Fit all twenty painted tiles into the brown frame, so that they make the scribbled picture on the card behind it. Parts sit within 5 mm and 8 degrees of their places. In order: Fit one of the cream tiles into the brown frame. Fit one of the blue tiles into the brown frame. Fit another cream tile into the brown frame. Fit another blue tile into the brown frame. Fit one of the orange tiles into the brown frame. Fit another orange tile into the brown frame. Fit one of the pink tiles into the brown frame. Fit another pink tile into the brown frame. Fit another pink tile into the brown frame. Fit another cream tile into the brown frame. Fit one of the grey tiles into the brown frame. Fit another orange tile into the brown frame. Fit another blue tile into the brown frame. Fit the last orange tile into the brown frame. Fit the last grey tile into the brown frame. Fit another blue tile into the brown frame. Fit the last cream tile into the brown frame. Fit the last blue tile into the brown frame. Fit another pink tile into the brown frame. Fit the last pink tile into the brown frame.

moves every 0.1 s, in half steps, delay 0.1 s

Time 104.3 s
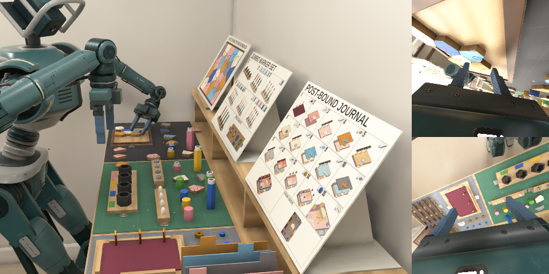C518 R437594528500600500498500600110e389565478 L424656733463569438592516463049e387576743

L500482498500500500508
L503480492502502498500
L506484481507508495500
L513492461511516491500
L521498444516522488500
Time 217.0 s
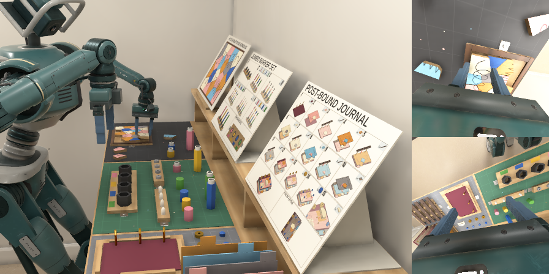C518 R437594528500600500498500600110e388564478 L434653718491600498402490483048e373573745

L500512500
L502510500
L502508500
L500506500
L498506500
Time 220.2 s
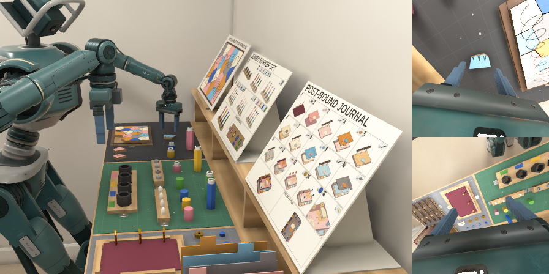C518 R437594528500600500498500600110e388564478 L461652734500600500413500549065e391572742

L500514500
L500526502
L500528502
L498522502
L500516500
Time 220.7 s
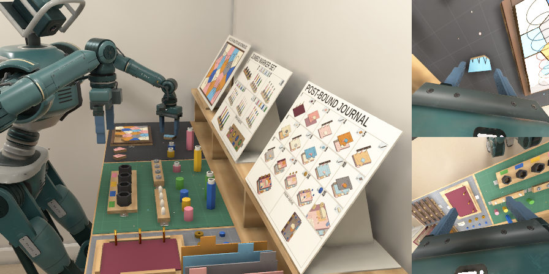C518 R437594528500600500498500600110e388564478 L461657734500600500413500549065e392573742

L500512500
L500508500
hold
hold
L500500500500500498493
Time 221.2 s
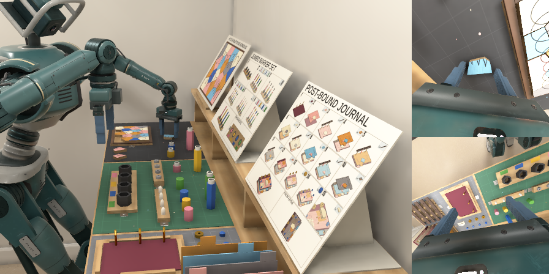C518 R437594528500600500498500600110e388564478 L461659734500600500413500549065e393573741

hold
L500500500500500500493
L500500500500500500493
L500500500500500500493
hold
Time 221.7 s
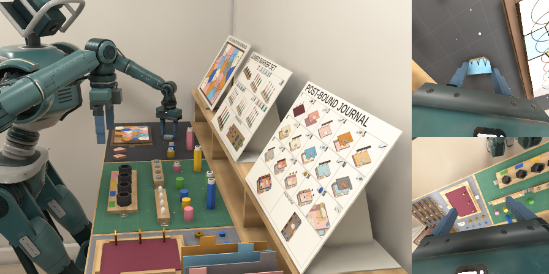C518 R437594528500600500498500600110e388564478 L461659734501600500413500549052e393573741

L500498500
L500492500500500500493
L500486500500500500504
L500480500
L500476500
L500476500
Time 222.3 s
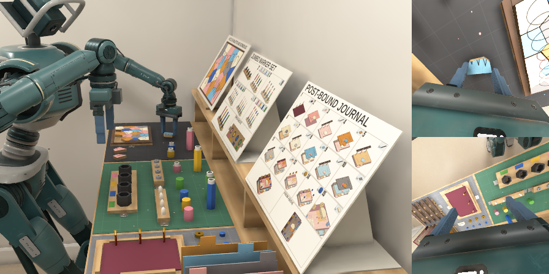C518 R437594528500600500498500600110e388564478 L461656734501600500413500549052e392573742

L500480500
L500488500
hold
hold
L496500500500496500500
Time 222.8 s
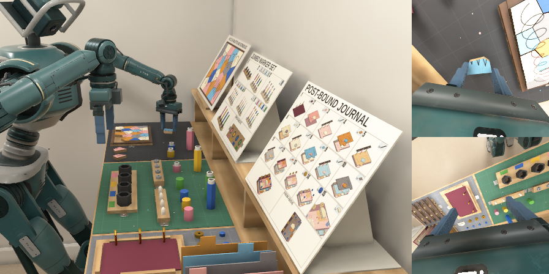C518 R437594528500600500498500600110e388564478 L461652734501600500413500549052e390572742

L492500497500492500500
L481498494500482500500
L471496492498472498500
L465496492498466498500
L463496491500462498500
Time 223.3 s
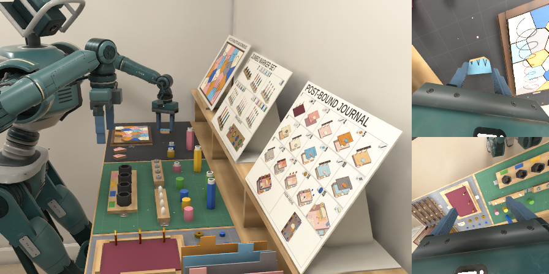C518 R437594528500600500498500600110e388564478 L456652733502600500406502534052e386572743

L461496489500462500500
L461498489498464500500
L461498491498462498500
L463498491500462498500
L463500491500462498500
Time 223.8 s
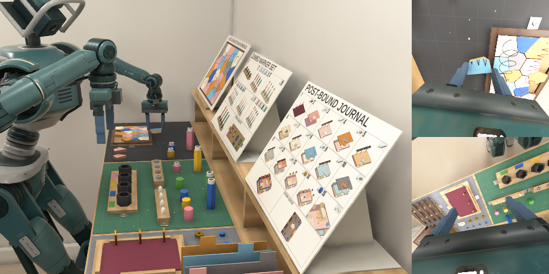C518 R437594528500600500498500600110e388564478 L445651730503600500400503497052e375572745

L463500491500464498500
L463500489500464498500
L461500489500462498500
L461500491500462500500
L461500491500462500500e462506495
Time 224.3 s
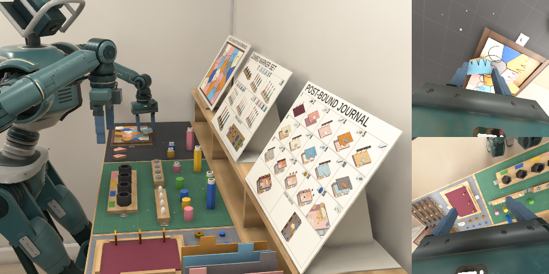C518 R437594528500600500498500600110e388564478 L434651727505600502408505462052e364573745

L463500491502462498500e458508495
L463498489502464498500e460506495
L461498489500464498500
L461500491500462500500
L461500491502462500500
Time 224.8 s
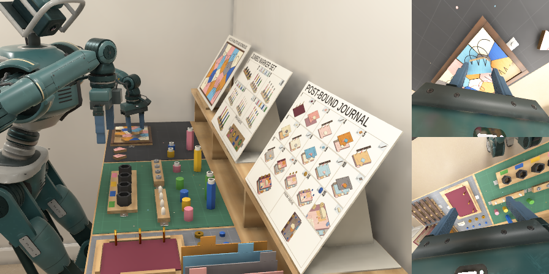C518 R437594528500600500498500600110e388564478 L424651724505600504427507432052e353574744

L461500491502462498500
L461500491502462498500
L461500491502462500500e465506490
L461500491502464500500
L463500489502464500500
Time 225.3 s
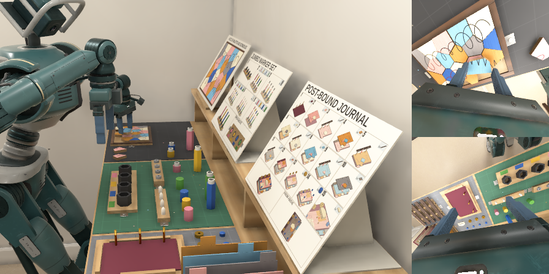C518 R437594528500600500498500600110e388565478 L413651722504600508456509410052e344574741

L465502492502464498500
L467506492500468498500
L476508495500478500500
L488506497500490500500
L496504500500496500500
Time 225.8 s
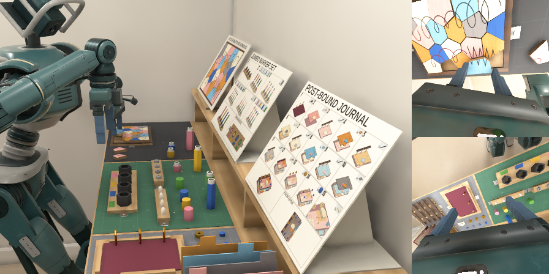C518 R437594528500600500498500600110e389565478 L405652720502600510482510402052e336574738

L498500500
hold
hold
L500502502
L500502504e496506498
L500504504
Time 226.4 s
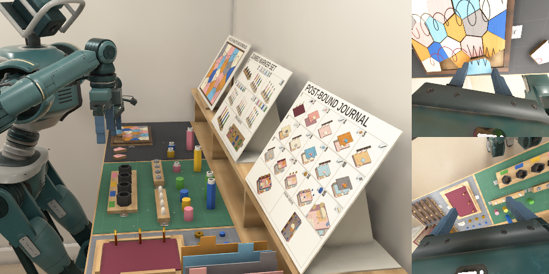C518 R437594528500600500498500600110e389565478 L404652720502600510483510402052e336574738

L500506502
L498510500
L500514500
L500514500
L500510498
